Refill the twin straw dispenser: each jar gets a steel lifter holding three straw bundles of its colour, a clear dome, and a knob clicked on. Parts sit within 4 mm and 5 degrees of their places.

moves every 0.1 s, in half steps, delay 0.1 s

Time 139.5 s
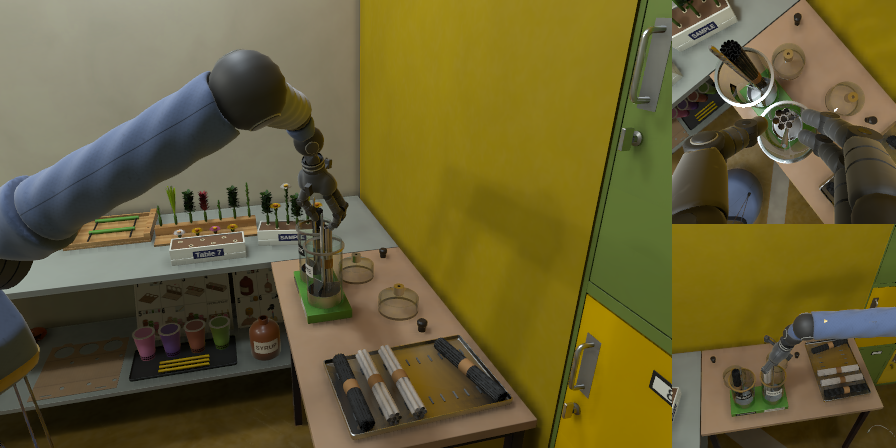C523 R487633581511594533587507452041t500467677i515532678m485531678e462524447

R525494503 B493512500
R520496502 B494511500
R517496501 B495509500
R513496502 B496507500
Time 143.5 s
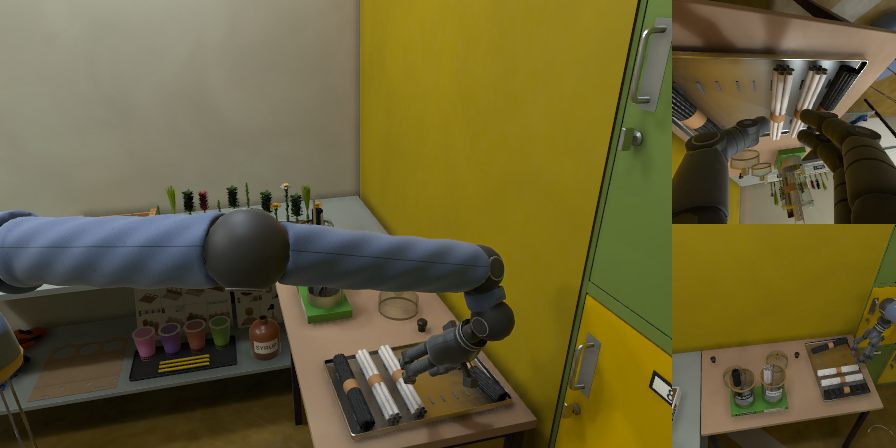C523 R544681470465581547407477470038t500469677i515530678m485529678e464573409

R497540483498510504500
R495520492
hold
hold
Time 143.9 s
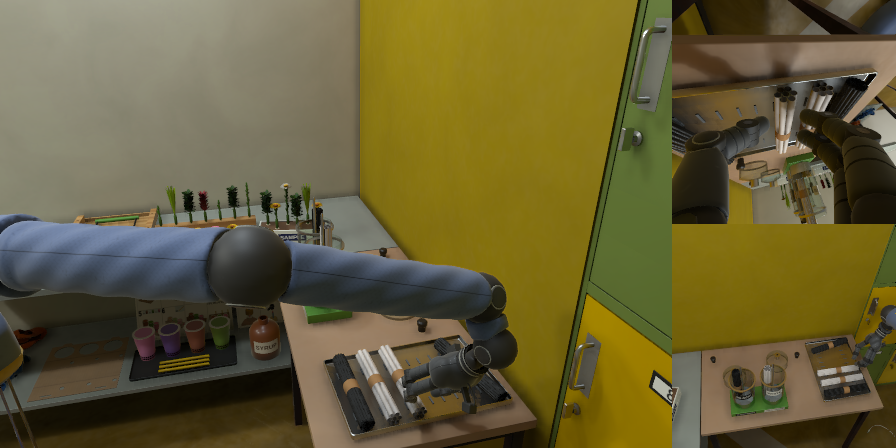C523 R544689467465580549407474476038t500469677i515530678m485529678e464579408

hold
R490500499
R490508499
R487514498
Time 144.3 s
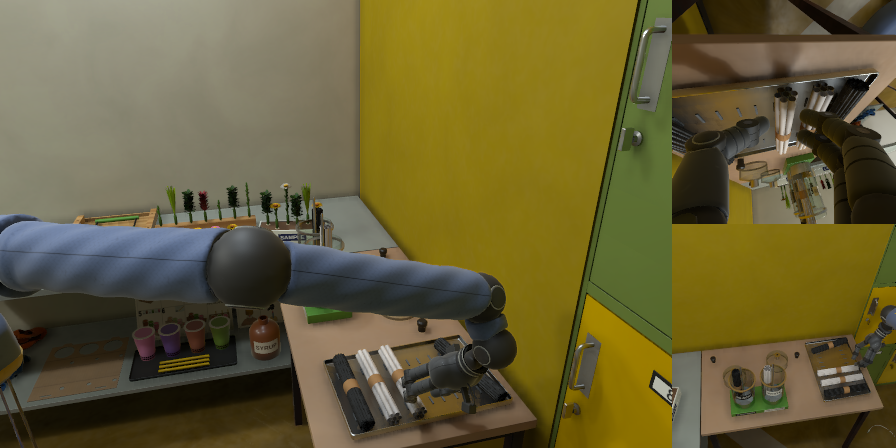C523 R544690468465580549407474476038t500469677i515530678m485529678e464579408

R486516497502500499500
R486520497
R486522497
R486518497500500500500
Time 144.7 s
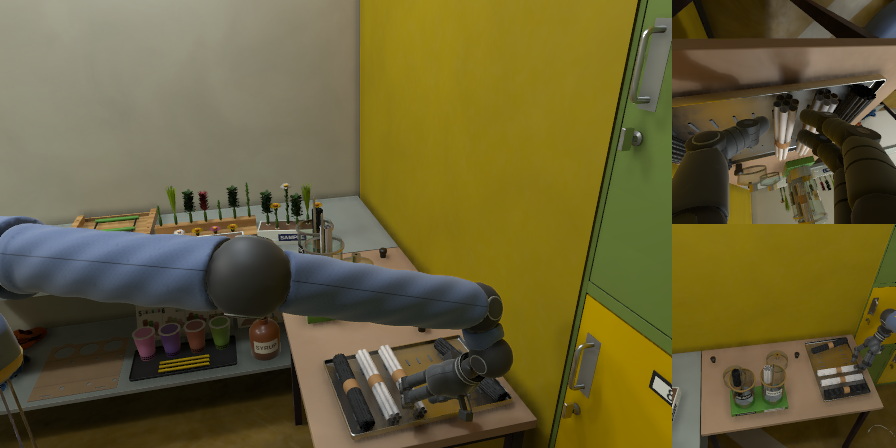C523 R543695468465580549407474475038t500469677i515530678m485529678e464582406

R488514496
R488508496
R489504497
hold
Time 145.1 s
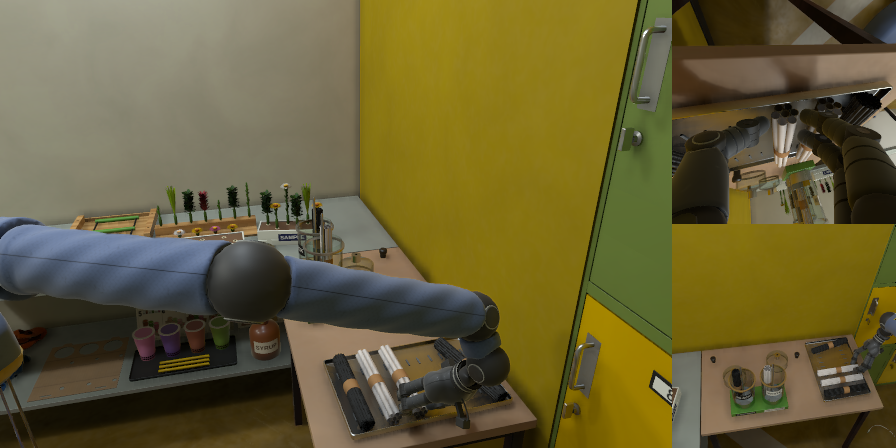C523 R542699468465580549407474475038t500469677i515530678m485529678e464584406

hold
Rt500504500i500497500m500496500
Rt500505500i500490500m500490500
Rt500505500m500495500
Rt500499500i500501500m500495500
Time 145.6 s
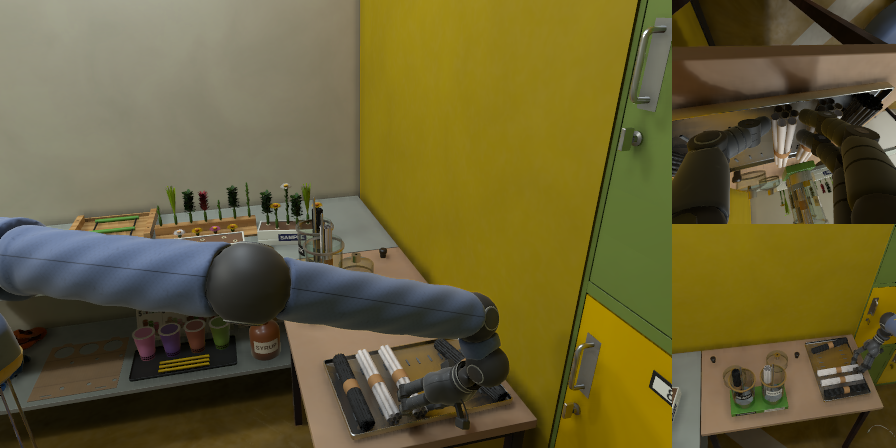C523 R542699468465580549407474475032t500472677i515527678m485526678e464584406

Rt500504499i500499499m500499499
Rt500508497i500496498m500496498
Rt500511497i500492498m500494498
Rm500493498
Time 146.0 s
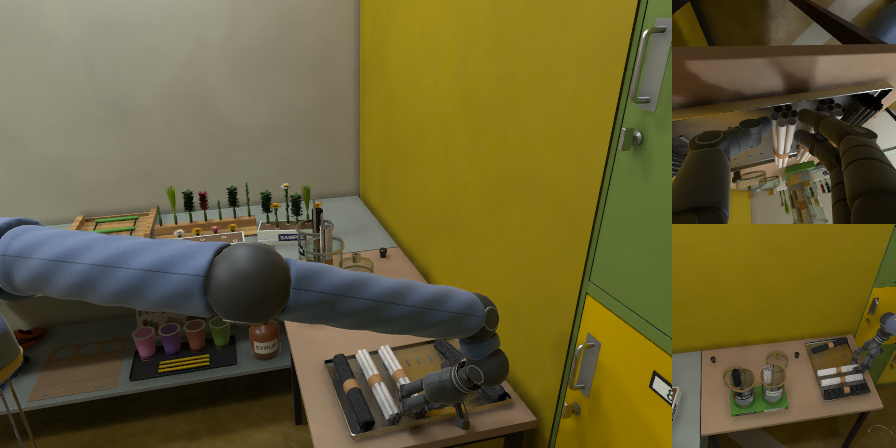C523 R542699468465580549407474475029t500473676i515526678m485524678e464584406

Ri500492498
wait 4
R489492497
hold
hold
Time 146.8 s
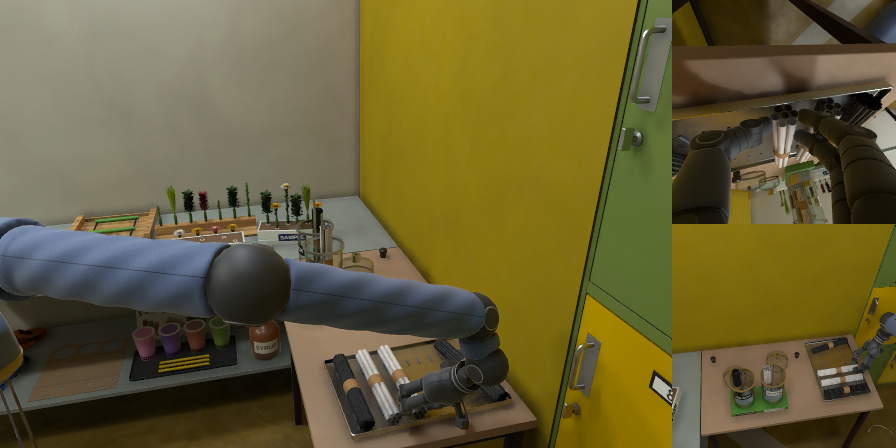C523 R541699468465580549407474475029t500474676i515526678m485524678e464585405

hold
R492486498496500498500
R489474502489500497500
R488454507481500495500
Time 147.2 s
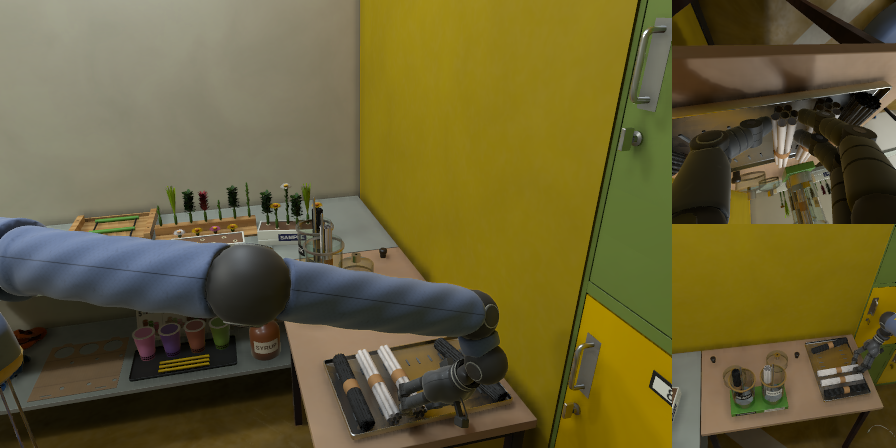C523 R541698468465581547407474476029t500474676i515526678m485524678e464584405

R489440512474500492500e502450527
R488420519463500490500e503426538
R484408524454500486500e503398566
R485400533448498485500e503384597
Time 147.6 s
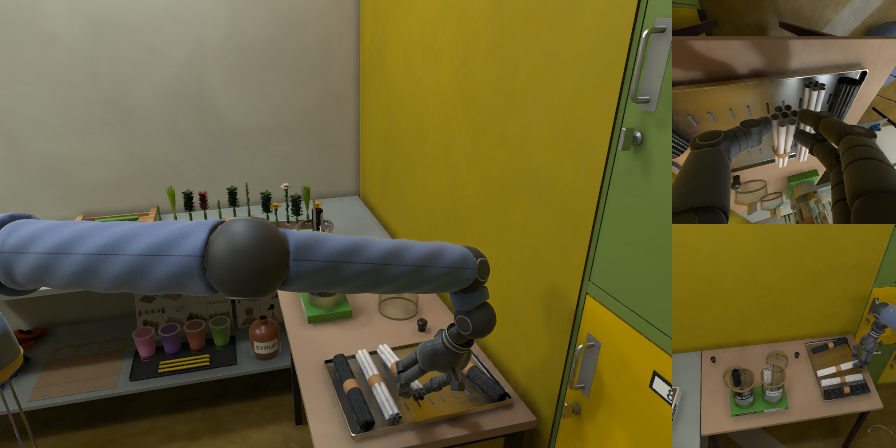C523 R541686471470591529405475482029t500474676i515526678m485524678e464575407

R484404536447498486500e501386627
R482414539445500487500e498400649
R483422541448500488500e493412667
R482426544449498487500e486428675
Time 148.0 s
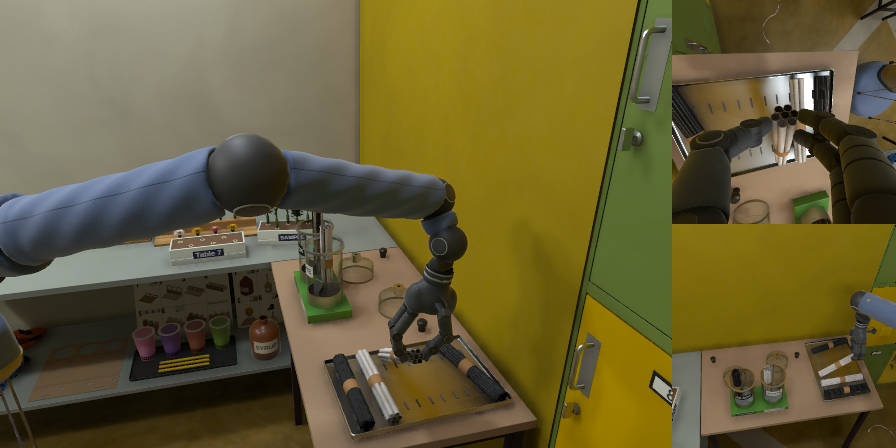C523 R538668477480598493403479490028t500474676i515526678m485524678e463551427

R481422549450494484500e476438675
R476416552456488482500e467438659
R470412554468478482500e450418632
R465412550478468483500t500509497i500490497e444414584
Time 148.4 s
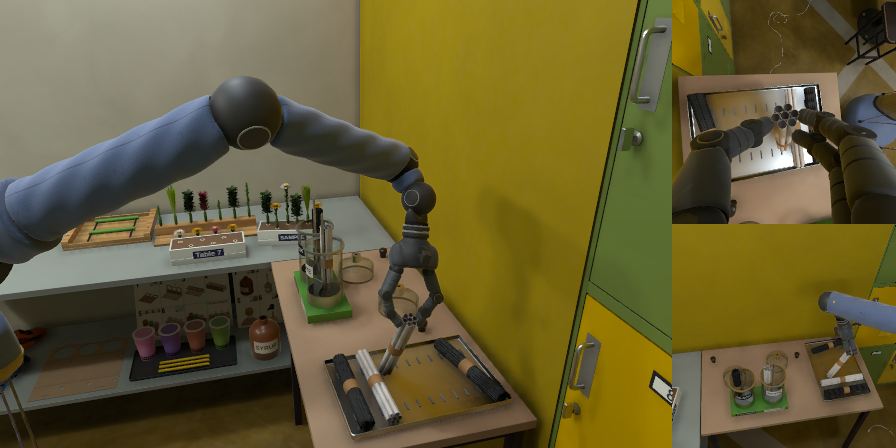C523 R535652487493592460401488490025t500475676i515526678m485520677e458534458

R461412548491458485500t500507498i500491498e453422520
R458416547499452487500t500503499i500492498m500501500e459428476
R458420550504448488500t500504499
R453420557505444490500t500505498i500491497m500499500
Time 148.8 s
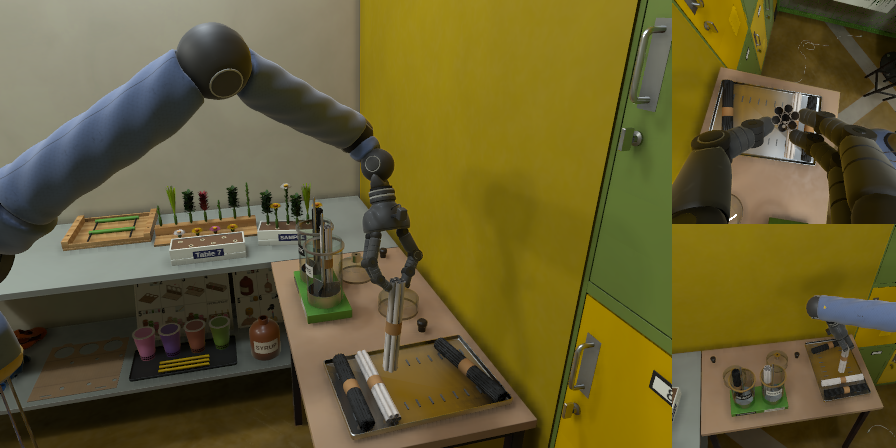C523 R528635498516588456408497460024t500476676i515527678m485518676e446515463

R449418562507440489500t500507498i500490497
R446416564510436489500t500508498i500489497m500497500
R446416564510434489500
R444416565513432490500
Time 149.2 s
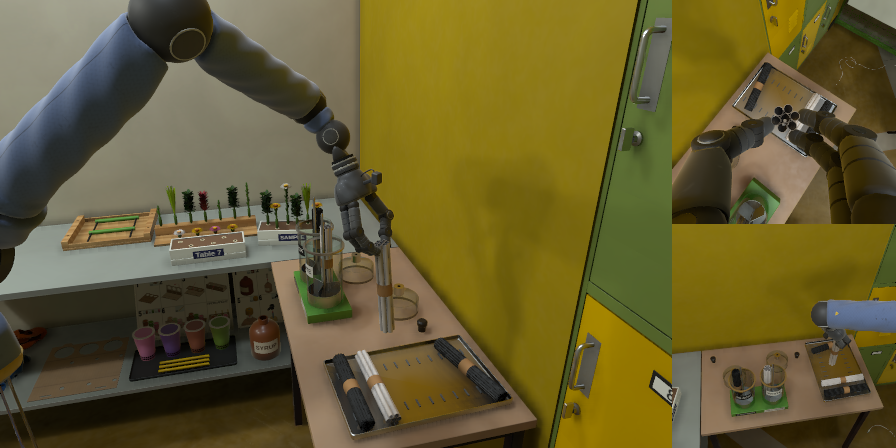C523 R518618511540588474435507424023t500476676i515527678m485517676e435499449

R443414571513430490500
R443414571514430492500
R445418571513434490500
R444420573510436489500
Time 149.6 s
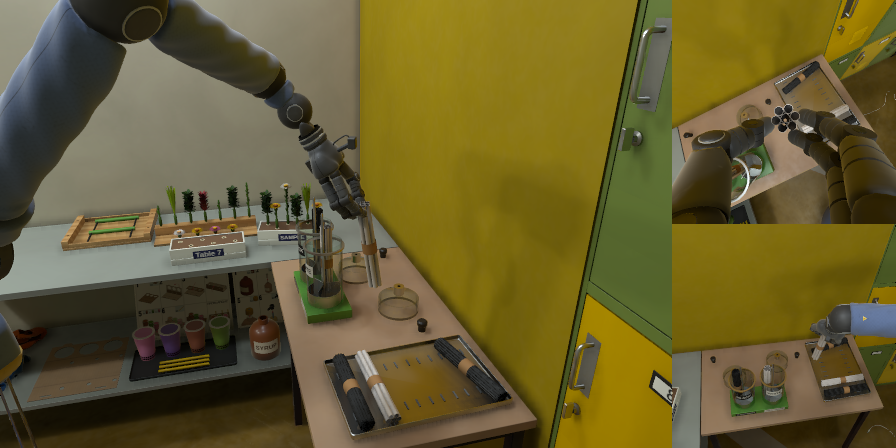C523 R507601527553585504480517404023t500476676i515527678m485516676e426491430

R443422575509436488500e503522421
R443424575506438482500e512530429
R444426577504440476500
R442428581503444470500e519532462
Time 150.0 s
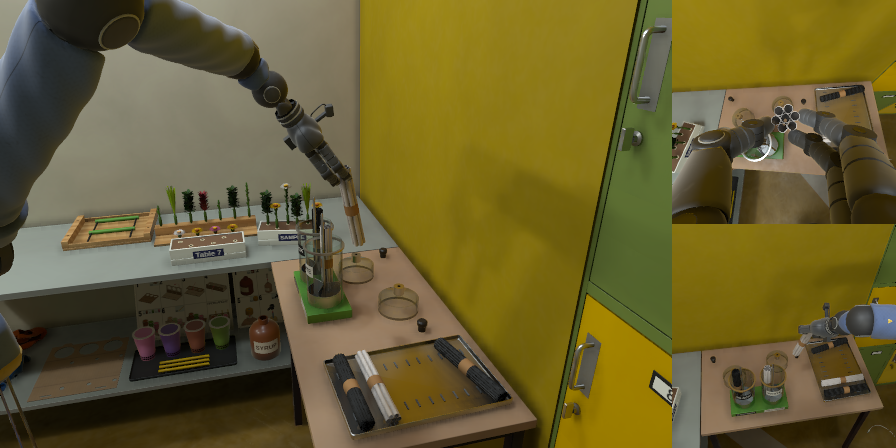C523 R496585543554578532526520406023t500476676i515527678m485516676e423492414

R438432583501446467500e530540472
R440444582501450467500e525528487
R442458578499456468500e513512502
R446472569502466473500e511508510
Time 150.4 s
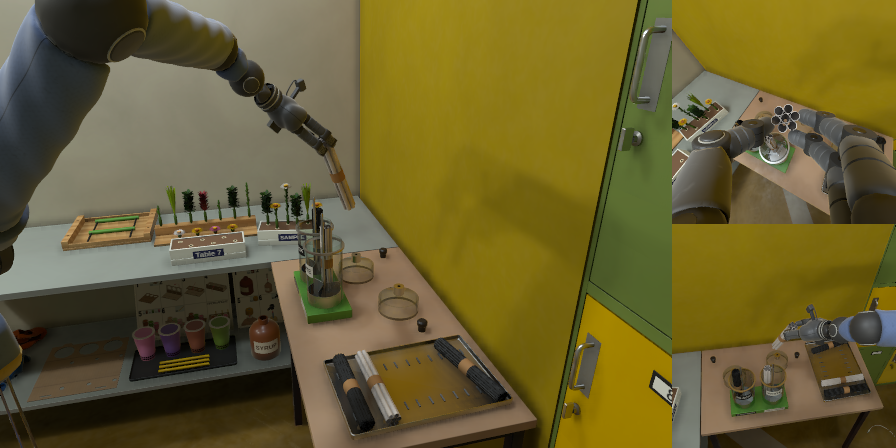C523 R484572561555565552563509423023t500476676i515527678m485516676e425495410

R457486555502474480500
R469498541502482487500
R480508524500490493500
Rt500507498
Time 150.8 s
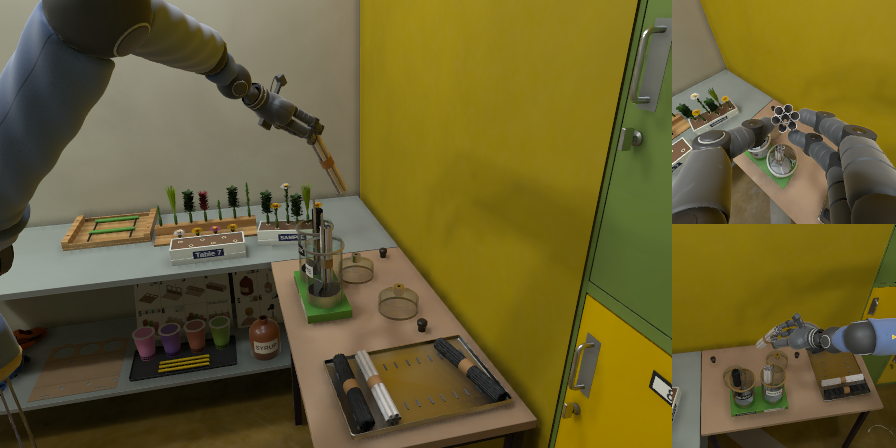C523 R477570572554558561575499434023t500476676i515527678m485516676e426494414

Rt500505498i500490497m500501500
R496496498
hold
hold
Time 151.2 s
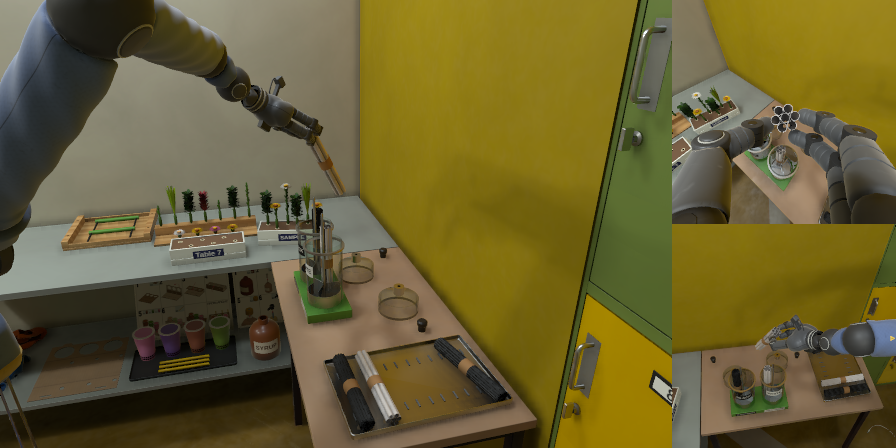C523 R476571573554558561576499435024t500476676i515526678m485517676e426494415

Rt500503499i500493498m500502500
R498498501
R500498500
hold
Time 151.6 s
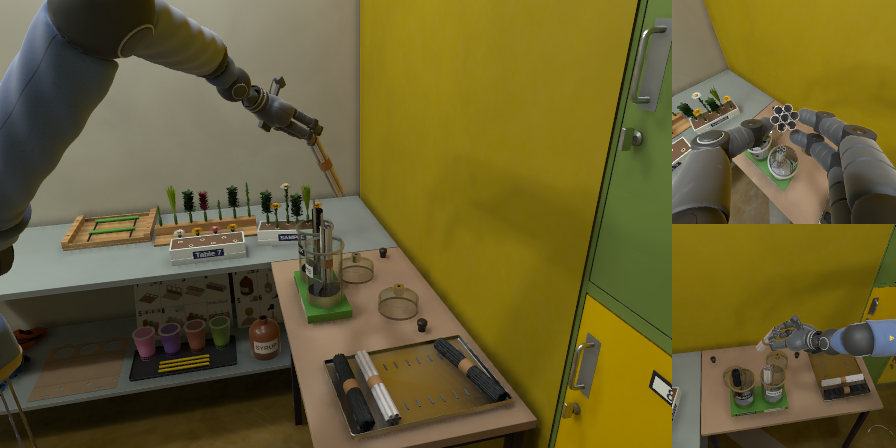C523 R476571574554558561576499435025t500475676i515526678m485519676e426494415

hold
hold
R497496499498498504500
R497494499494498509500
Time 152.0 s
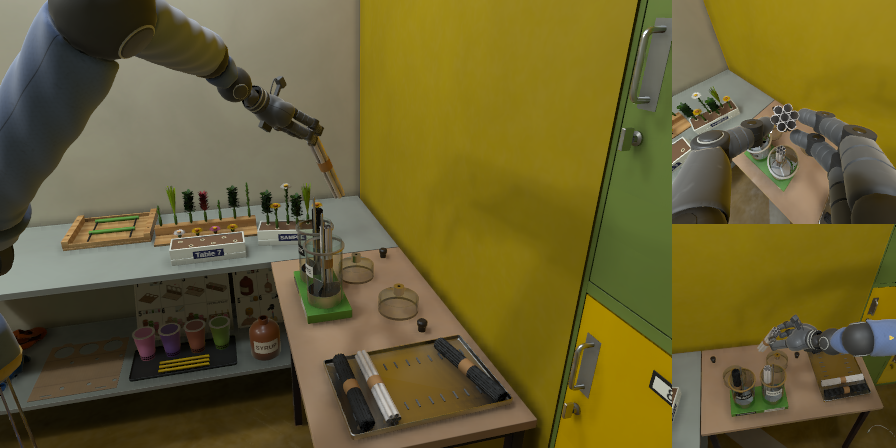C523 R477571573554558561576499435025t500475676i515526678m485519677e426495415

R497492499488500515500
R498490501484500519500
R497488502481500523500e511502529
R498488501479500527500t500505499i500492498m500499500e523514533
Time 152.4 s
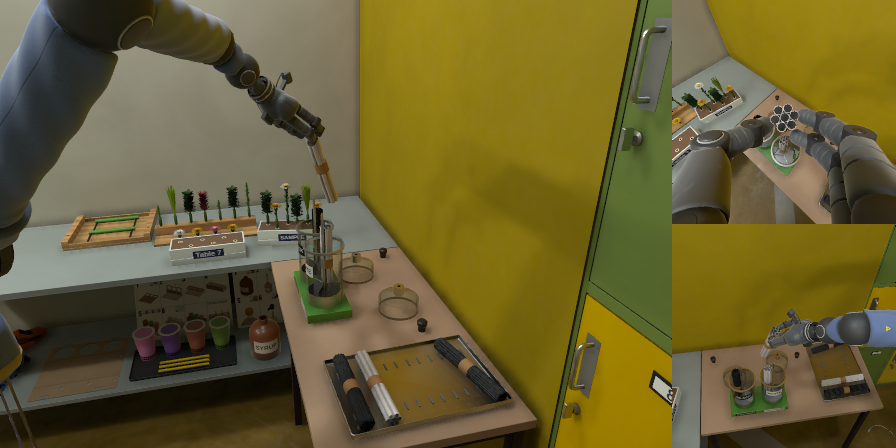C523 R477570574546569556576502435025t500475676i515526678m485519677e425492418

R499492498480500524500t500504499i500493498m500500501e517508539
R500492500483498522500
R496490500486498518500
R496490498490500514500
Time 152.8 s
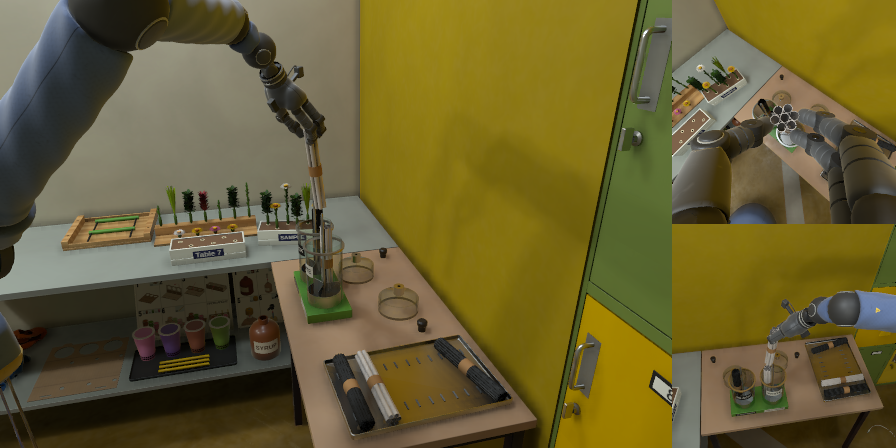C523 R477570574532583546576507435025t500475676i515526678m485519677e427493425

R496494500494500506500
R497496499
hold
hold
